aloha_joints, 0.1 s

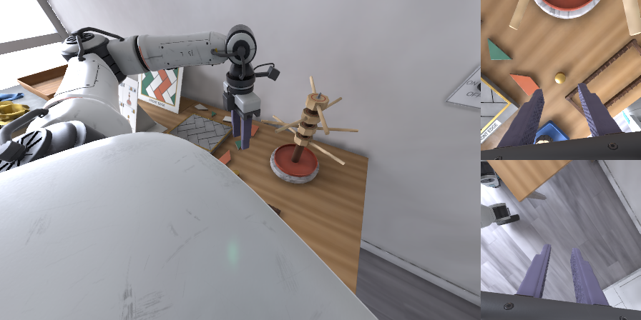R joints 119 42 -94 88 111 -106 -20, 469 -234 363, 0 0 -100, 93 -37 0, 32. L joints 111 82 -105 118 -85 94 24, 366 386 198, 0 0 -100, -21 -98 0, 54. Torso joints 391. Base. Head 53 49. Camera 117 62 557, 40 53 -75, 80 -61 0
[1.939, 1.426, -1.828, 2.058, -1.477, 1.639, 0.419, 0.42, 2.072, 0.736, -1.636, 1.529, 1.941, -1.853, -0.353, 0.25, 0.391, 0.000, 0.000, 0.000, 0.920, 0.849]

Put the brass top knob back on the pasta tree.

[1.817, 1.479, -1.884, 2.100, -1.589, 1.499, 0.375, 0.40, 2.073, 0.736, -1.636, 1.529, 1.940, -1.853, -0.353, 0.25, 0.391, 0.000, 0.000, 0.000, 0.919, 0.849]
